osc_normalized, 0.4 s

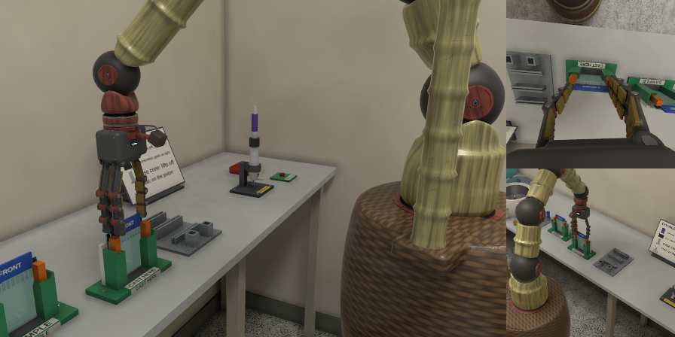R 476 408 940, -1 0 -100, -49 87 0, 78. Camera -266 746 1266, 71 -64 -28, -67 -75 1

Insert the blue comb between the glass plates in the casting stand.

[0.000, 0.000, 0.000, 0.000, 0.000, 0.000, -0.42]
